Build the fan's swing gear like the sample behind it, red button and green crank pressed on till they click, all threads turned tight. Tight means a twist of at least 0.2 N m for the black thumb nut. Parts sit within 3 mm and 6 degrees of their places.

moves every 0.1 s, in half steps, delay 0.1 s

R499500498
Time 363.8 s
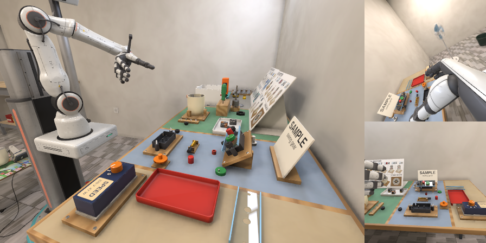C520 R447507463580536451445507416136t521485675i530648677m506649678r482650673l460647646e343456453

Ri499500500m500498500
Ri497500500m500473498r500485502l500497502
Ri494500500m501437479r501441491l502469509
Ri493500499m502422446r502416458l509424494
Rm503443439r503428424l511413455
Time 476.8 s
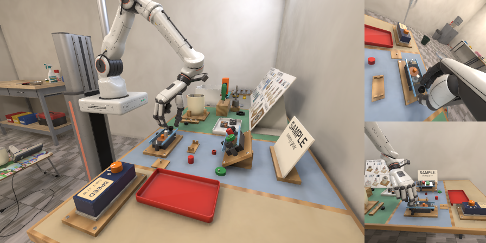C520 R483566426500600500409501459030t521540677i534592678m509591678r486557593l469556584e443431477

Rm500501500
hold
Rm500499500
Rm500499500
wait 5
R496498502
hold
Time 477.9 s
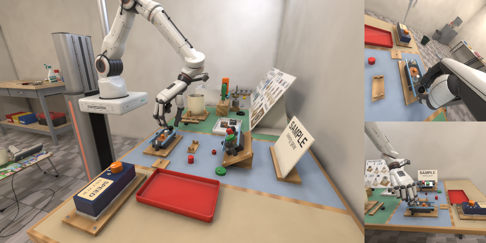C520 R484565426500600500409500459028t521542677i533592678m509591678r486557593l469556585e443431477

hold
hold
R498500496500460500500
R499500494499418498500
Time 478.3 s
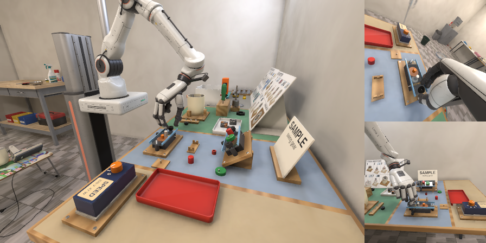C520 R483565426500600500409500459028t521542677i533592678m509591678r486557593l469556585e443431477

R497500499499402498500
R496502502499400498500
R496506502499400498500
R496508502499408498500t500504500i500497500m500497500
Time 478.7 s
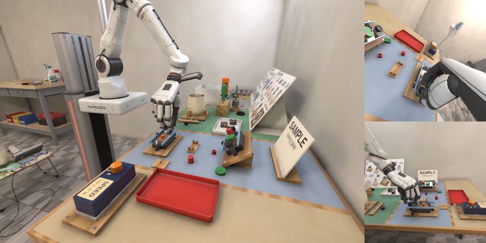C520 R483566425500600501463501407028t521542677i533592678m509591678r486557594l469556585e432423484

R495506504499442498500t500506500i500494500m500495500
R497504504m500496500
Rt500500499i500494500m500495500
Ri500494499m500495500
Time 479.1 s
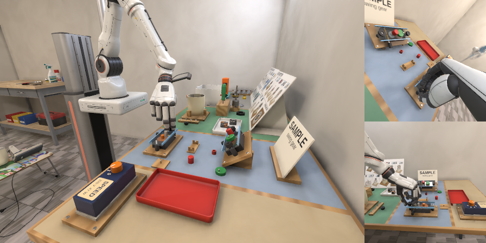C520 R483567426500600500497500400019t521546677i533586678m509586678r486557594l469556585e424420486

Ri500494500m500501500
R498500501500500500500t501510498i499496499m500497499
Rt503530490i498488495m499488494r500501497l501500497
Rt505546480i496479490m499479489r500500496l501501496
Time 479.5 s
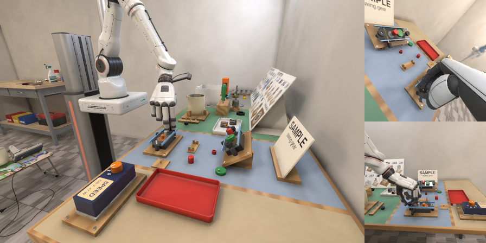C520 R483567426500600500497500400016t522546676i534583679m509585678r486557593l470556585e424420486

Rt504540484i496480492m499481491r500500496
R497498499500502500500t504534487i496483494m499484493r500500496l501501496
R497498499500516500500t505536485i496483493m498483492r500500496
R497498499500530500500t507541482i496480492m499480490r500500496l501501497
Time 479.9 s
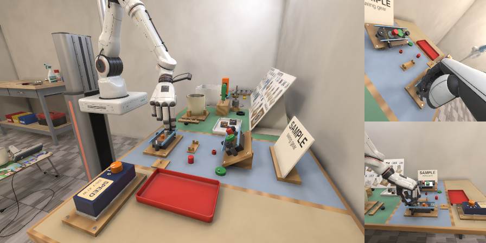C520 R483567426500600500495500400012t520549676i534582678m509583677r486557588l470557579e424420486

R497498499500536500500t508545479i495477490m499479489r500501496l500501497
R497498499500538500500t509547477i495476489m499478488r499501496l500501497
R497498499500538500500r499501496l500501497
R496498500500538500500r499501496l500501497
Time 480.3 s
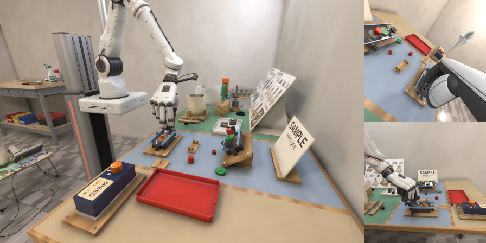C520 R483567426501600500469500405010t519550675i535581678m507582676r486558583l470558575e429422485

R496498497501536502500
R496498497501538502500
R496498500500538500500m501480490r500502499l500501499
R496498500502538499500
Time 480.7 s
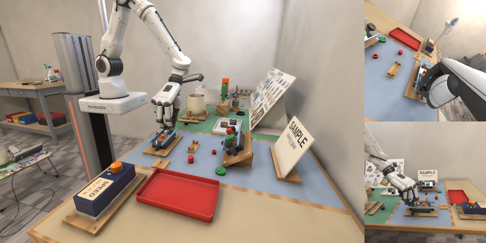C520 R483568426500600499444500417009t519550675i536581677m507581676r486559580l469559573e435425483

R496498500502538499500
R497498499500536500500
R498498501501536502500
R498498501500538500500
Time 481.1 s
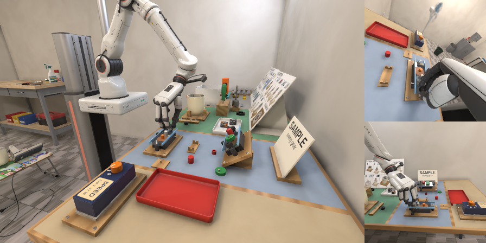C520 R483567426500600499423500436010t520550675i536581677m510582677r486560580l469560572e440428481

R498498501502538499500
R498498501502534499500t510546477i492476489m497479489r500501499
R496498502500520500500
hold
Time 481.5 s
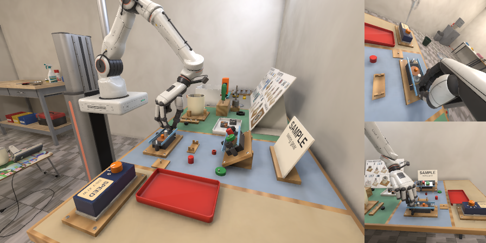C520 R484568426500600500409500458011t521550675i535582678m509582677r486561579l469560572e444432477

Ri495473488
R496498502502500499500
hold
hold
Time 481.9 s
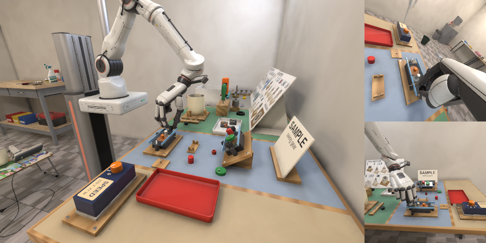C520 R483568426500600500409500459010t524550675i536583678m509580676r486561579l469560572e444432477

Rt503535485i494479491m499487493
Rt501513496i497493498m500495498
Rt500499500i500501500m500501500
Rt500499500i500501500
Rt500499500i500502500m500502500
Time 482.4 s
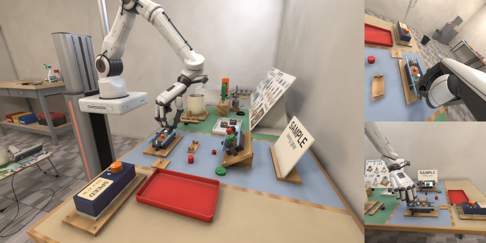C520 R483567426501600500409500459012t524549676i536584678m509580676r486561579l469560572e444432477

Rt500499500i500502500m500503500
Rt500495500i500507500m500508501r500499502l500499502
Rt499493500i499508500m500511501l500500504
Rt498492501i499508500m500514502r500497509l500498505
Rt498494501i498506501m500515503r500498506l501497508
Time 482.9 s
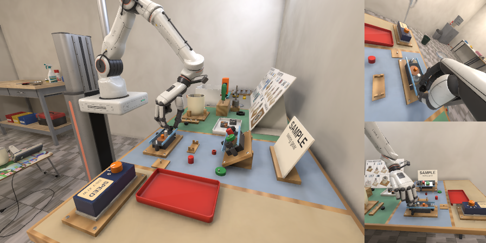C520 R484568427501600500409501459019t523545676i536588677m509582675r486560581l468559574e444432477

R493494499501494502500t498498501i497505501m500515504l501498505
R491490495501460502500t499501500m501516504r500500503l500500504
R492486493499422503500t500503500m501516505l501500502
R492486493499404503500i500500501m501517505r500500503
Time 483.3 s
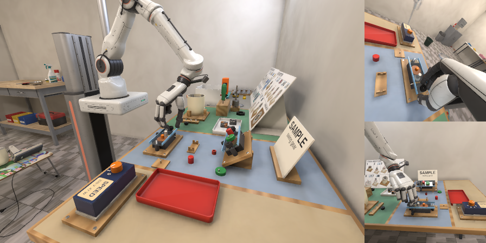C520 R484567427502600500415501448029t521539677i533594678m508586675r486558587l469557581e442430479

R495494498499400503500i501497500m500511503r500500503l501499502
R498504501498400501500i501496500m500499500r500500503
R499508503500408500500t500503500i501496499m500494498r500499503l500499502
R500506504499440498500t500504500i500494500m501493499
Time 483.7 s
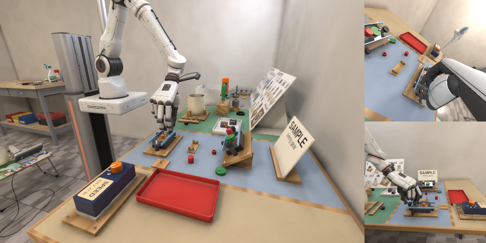C520 R483566425500600500471500404033t522542677i533592678m508600679r486558591l470556584e429422485

Ri500494500m501496500
Rt500504500m500497501
Rt500504500i500494500m500496501
R500502500t500499500i500494500m500496500
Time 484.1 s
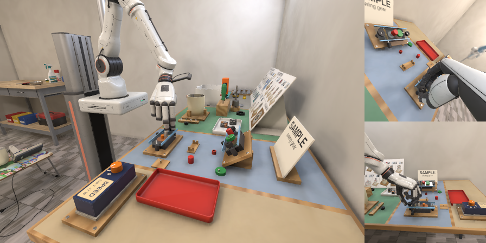C520 R483567426500600499496499400021t522546677i533586678m509590678r486557593l469555585e424420486

Ri500497500m500495500
Ri500500499m500495500
Rm500495500
Rt500501500i500497500m500499500
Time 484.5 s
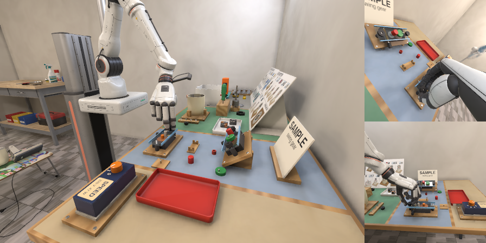C520 R483567426500600499497499400018t521545677i534583679m509585678r486557593l469555585e424420486

Rt501519495i498489497m499492496r500501498l501500498
Rt503531489i497483494m499487493r500500496l501501496
R498500501500502500500t503534487i496482493m499485492r500500496
R498498501500514500500t504535486i496481493m499485493r500500496l501501496
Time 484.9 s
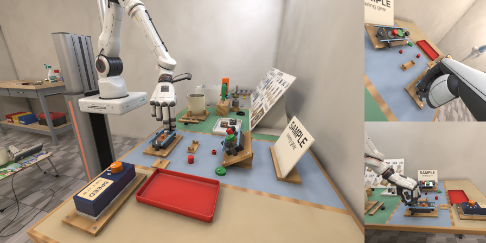C520 R483567426500600499497500400013t521548676i534582678m509583677r486557591l470556583e424420486

R497498499500530500500t504534486r500500496l501501497
R497498499500536500500t505538483i496479491m499483491r499500496l501501497
R497498499502536499500t506543480i495476489m500481490r499501496l500501497
R496498500503538501500t507547477i495474488m500479489r500501496l500500497
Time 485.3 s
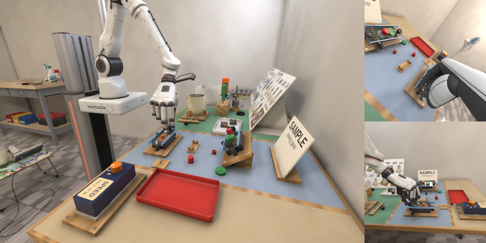C520 R483567426501600499479499402011t521549676i534581678m508582677r486557586l470557578e428421485

R496498500501538502500m499479489r500501496l500501497
R498498501501536502500r500501497l500501497
R498498501500536500500i493476489r499501497l500501497
R496498500500536500500
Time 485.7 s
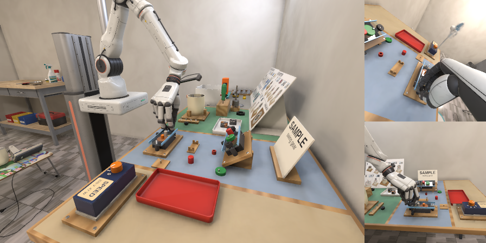C520 R483567426500600500452500412010t520550676i536580678m508582677r486558582l469558575e434424484

R496498500502536499500r499502499l500501498
R496498500503538501500
R495498503501538502500i493474488r500502499
R495498503500536500500
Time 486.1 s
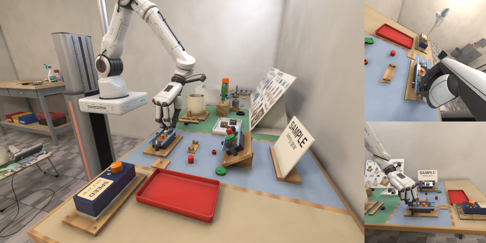C520 R484567426501600500430500429010t520550675i535581678m507582677r485560580l469560572e439427481

R495498503502536499500
R495498503502538499500
R495498504503536501500
R495498504503522501500
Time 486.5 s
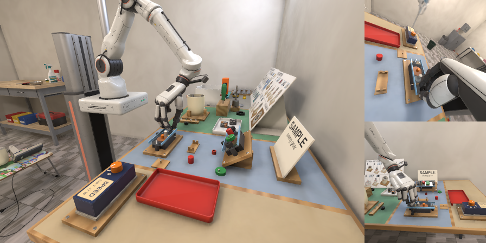C520 R484568426501600499413500451010t520550675i535581678m507582677r486560579l469560572e443431478

hold
hold
R496492502500498500500t506535486i495479492m500485493
R497488499500488500500t502513496i498493498m500495498
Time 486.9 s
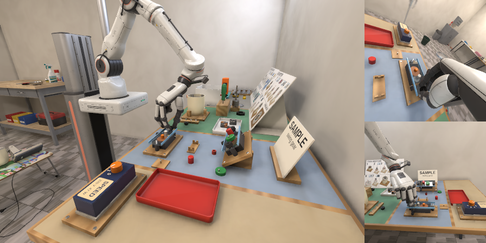C520 R484568426500600500409500459010t520550675i535581678m508582677r486560579l469560572e444432477

R497486499502454499500t500499500i500501500m500501500
R496486497502418499500t501503500i499497499m501502501r500497514l501496513
R496486497500398500500t500510499i498493498m501500500r500497512l502496511
R499490498498392501500t501517496i497491497m501495498r500499506l501498505
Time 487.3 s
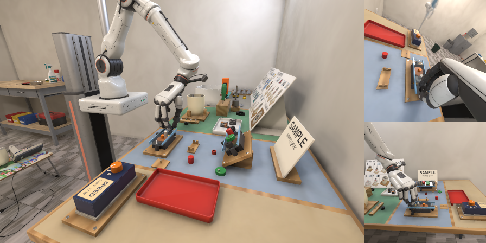C520 R483567426501600500427501432014t521547676i535583679m508583677r486559582l469558574e438427481

R498498501498392501500t502520495m500493497r500500496l501501496
R496500502497406499500t502520494r500500496l501501496
R496500502499482498500t502519494i499493498r500501496l501501497
R497500499499562498500r500501496l500501497
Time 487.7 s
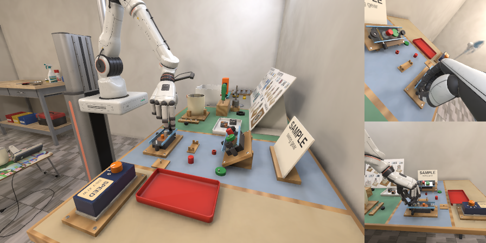C520 R483566426500600500495500400013t521548677i534581678m508583677r486557586l470557578e424419486

R499502498498600501500l500501497
R499500498501606502500r500501496l500501497
R499500498501606502500
R499502498501606502500r499501497l500501498
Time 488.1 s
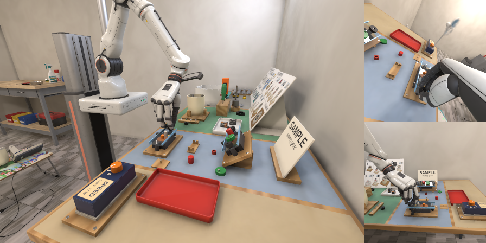C520 R483566426501600499440500420012t520548677i534581678m508583677r486559582l470558575e435425483

R499502498502606499500
R498500496502606499500t504518495m500493497r499502498l500501499
R498500496502606499500
R499500498502606499500
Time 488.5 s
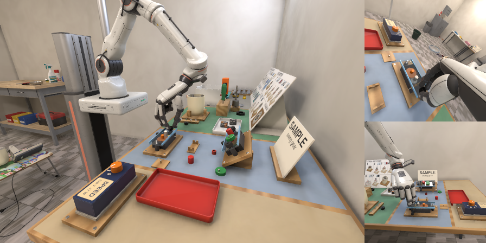C520 R484566425501600499401500487012t519549677i534581678m509584678r486560580l469559573e446435473

R497500499502606499500
R497500499502608499500
R497500499501608497500
R497500499501600497500
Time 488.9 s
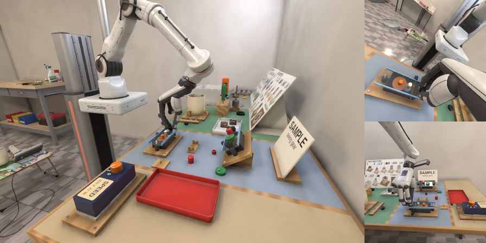C520 R483566425499600499421500561012t519550677i535581679m509585678r485561579l469560572e447441461

R497500499503562496500
R500500500503522496500t506517495m499490496
R500500500501504497500
hold
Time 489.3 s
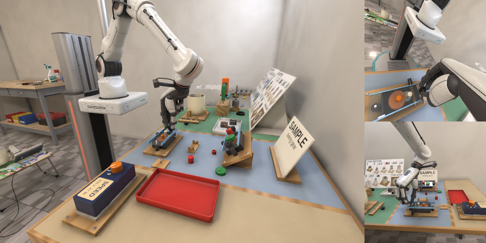C520 R483566425500600500458500591011t518550677i535581679m509585678r485561579l469560572e442441455

Rt506512496i498495498m500493497
Rt502504499i499498499m500497499
Rt500499500i500501500m500501500
Rt500499500i500501500m500501500
Rt500498500i500502500m500502500
Rt500498500i500502500m500502500
Rt501494500i500507500m500505500r500499502l500499502
Rt502493500i500511500m500508500r501496504l500500504
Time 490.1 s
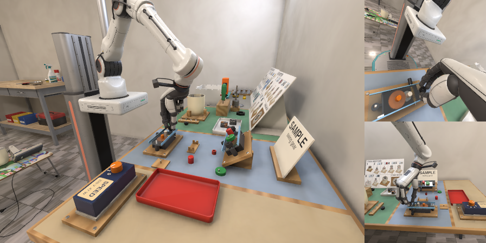C520 R483566424500600500458501591016t518548677i535583678m508588678r485561579l469560572e442441455

Rt503492500i499511499m500506499r500497509l500498505
Rt502492501i499510500m500501500r500499506l502497508
R498500501500494500500t502493501i499509501m500497500r500500504l501498505
R498498501500458500500t501499500m501500500r500500507l501498506
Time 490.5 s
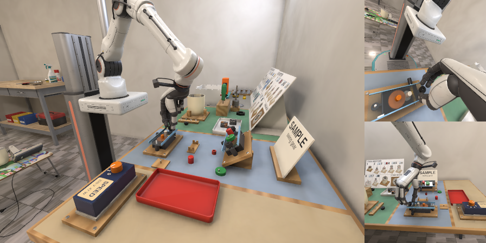C520 R483566425501600500458500591028t522544676i533591677m508594678r486557587l469557578e442441455

R501498502500420500500t500513497i499495499m500496498r500500503l501500502
R500498504498402501500t501528492i499486497m500491496r500501499l501500498
R499498503498398501500t503537486i498480494m499484493r500500496
R499498503498396501500t503527489i499486496m499488495r500500496l501501496
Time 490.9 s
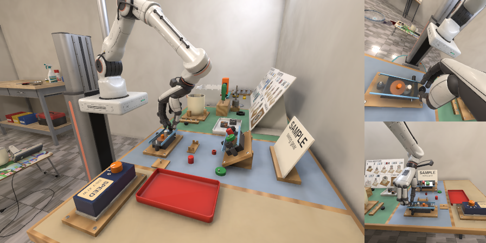C520 R484566425501600500420501560015t523553674i532590676m509589676r486558591l470556582e446441461

R497500504499398503500t497480505i502508503m501505503r500499504l500500502
R496500502499398503500t495476506i502511505m501507504r500500506
R496502502499396503500t494472506i502513505m502509505l500500504
R497502504498396501500t496480503i501504501m500503501l500500502
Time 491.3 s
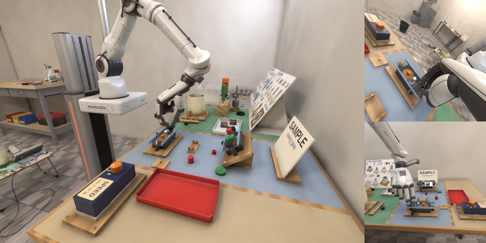C520 R484565425501600501401501488017t523551675i533589677m509589677r486557591l470556582e446435472

R497498504498400501500t499500500i500499499m500501500l500499502
R496498502498400501500t501507499i500497499
R496500502497398499500t502509499
R496504502497396499500m500499500
